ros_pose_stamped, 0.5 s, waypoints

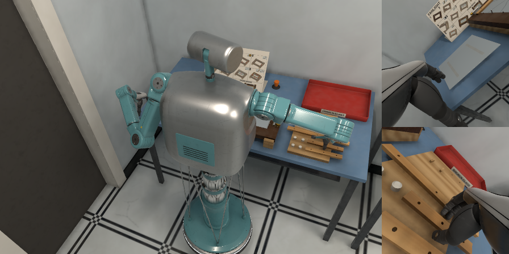R 373 -513 36, 0 0 -100, 100 1 0, 37, tips 15 21 125, 21 73 125, 4 73 126. L 151 490 195, 0 0 -100, -100 0 0, 96, tips 15 12 123, 21 -106 124, 4 -106 125. Base. Camera -904 -436 1401, 60 36 -72, 42 -90 -9
right_pose: {position: {x: 0.3728, y: -0.5132, z: 0.0361}, orientation: {x: -0.705, y: -0.709, z: -0.001, w: 0.001}}
right_gripper: {position: 0.0370}
right_thumb: {thumb_x: 0.0147, thumb_y: 0.0209, thumb_z: 0.1246}
right_index: {index_x: 0.0210, index_y: 0.0728, index_z: 0.1252}
right_middle: {middle_x: 0.0040, middle_y: 0.0729, middle_z: 0.1255}
left_pose: {position: {x: 0.1508, y: 0.4901, z: 0.1955}, orientation: {x: 0.707, y: -0.707, z: 0.000, w: 0.000}}
left_gripper: {position: 0.0960}
left_thumb: {thumb_x: 0.0152, thumb_y: 0.0120, thumb_z: 0.1231}
left_index: {index_x: 0.0212, index_y: -0.1057, index_z: 0.1242}
left_middle: {middle_x: 0.0041, middle_y: -0.1062, middle_z: 0.1253}
base: {forward: 0.0000, left: 0.0000, turn_left: 0.000}

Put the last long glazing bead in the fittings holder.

right_pose: {position: {x: 0.3750, y: -0.5087, z: 0.0852}, orientation: {x: -0.705, y: -0.709, z: -0.001, w: 0.001}}
right_gripper: {position: 0.0376}
right_thumb: {thumb_x: 0.0148, thumb_y: 0.0206, thumb_z: 0.1246}
right_index: {index_x: 0.0210, index_y: 0.0720, index_z: 0.1252}
right_middle: {middle_x: 0.0041, middle_y: 0.0733, middle_z: 0.1254}
